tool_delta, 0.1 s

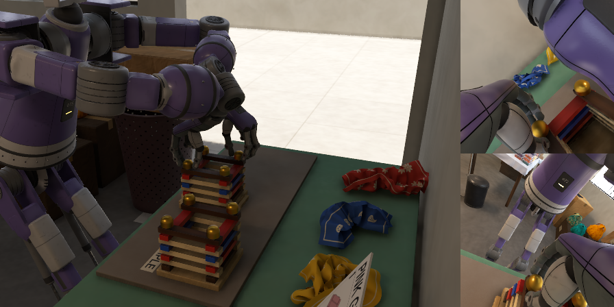R -103 495 1100, 0 100 1, -83 0 55, 27, tips 14 26 124, 24 68 125, 7 68 126, -10 41 66. L 24 495 1159, 0 100 0, -83 0 56, 27, tips 15 -26 124, 24 -68 126, 7 -68 125, -10 -40 66. Base. Camera 634, 0 39 92, 100 -1 0

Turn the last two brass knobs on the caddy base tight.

R500500500501500496499t499500500i500500500m500500500r500500500 L501500500500500496499t500500500i501500500m500501501r500500500 B500500500
